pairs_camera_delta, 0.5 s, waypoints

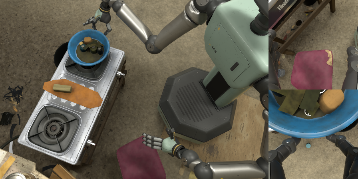R -205 -351 1331, -27 60 75, -87 -48 7, 47, tips 0 -33 145, 23 101 131, 0 32 147, -23 102 129. L 117 234 1139, -54 -29 79, 84 -20 50, 126, tips 0 76 145, 23 -74 147, 0 -74 147, -23 -74 147. Camera 1703, 2 -36 -93

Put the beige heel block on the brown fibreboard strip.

R: position x=-10 y=+9 z=-4 rotation rx=-0.1 ry=-0.7 rz=-2.2 grip=+2 thumb thumb_x=+0 thumb_y=-1 thumb_z=+0 index index_x=+0 index_y=+2 index_z=-2 middle middle_x=+0 middle_y=+0 middle_z=+0 ring ring_x=+0 ring_y=+0 ring_z=+0 | L: position x=+0 y=+0 z=-1
